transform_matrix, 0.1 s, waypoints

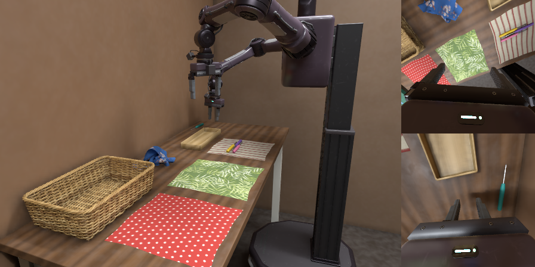R 542 -279 76, 7 0 -100, 98 -18 7, 38. L 404 280 312, 0 0 -100, -57 -82 0, 110. Base. Camera 49 1356 489, 32 -90 -29, -95 -33 -3
right matrix: 0.176 0.982 0.071 0.542 0.984 -0.176 0.001 -0.279 0.013 0.070 -0.997 0.076; gripper: 0.038
left matrix: 0.820 -0.572 0.001 0.404 -0.572 -0.820 0.002 0.280 0.000 -0.002 -1.000 0.312; gripper: 0.110
base: 0.000 0.000 0.000

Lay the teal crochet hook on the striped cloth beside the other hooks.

right matrix: 0.159 0.986 0.051 0.574 0.987 -0.159 -0.002 -0.309 0.006 0.051 -0.999 0.076
left matrix: 0.820 -0.573 0.002 0.404 -0.573 -0.820 0.003 0.280 0.000 -0.004 -1.000 0.312
base: -0.001 0.000 0.000
